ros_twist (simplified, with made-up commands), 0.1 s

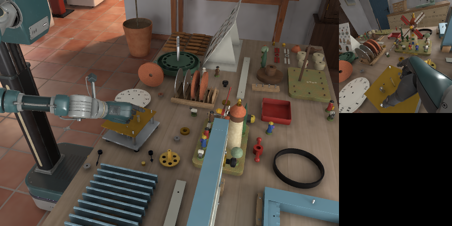R 574 -201 935, -8 74 -67, 99 11 0, 72, tips 15 -12 123, 16 105 124, 6 44 74, -10 40 66, -22 39 60. Base. Camera 968 -1025 1622, -21 76 -62, 97 25 -2

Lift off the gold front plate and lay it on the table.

twist: {linear: {x: -0.004, y: 0.001, z: -0.064}, angular: {x: 0.00, y: 0.00, z: 0.00}}
gripper: {position: 0.072}
thumb: {thumb_x: 0.000, thumb_y: 0.000, thumb_z: 0.000}
index: {index_x: 0.000, index_y: 0.000, index_z: 0.000}
middle: {middle_x: 0.000, middle_y: 0.000, middle_z: 0.000}
ring: {ring_x: 0.000, ring_y: 0.000, ring_z: 0.000}
little: {little_x: 0.000, little_y: 0.000, little_z: 0.000}
cmd_vel: {linear: {x: 0.000, y: 0.000}, angular: {z: 0.00}}
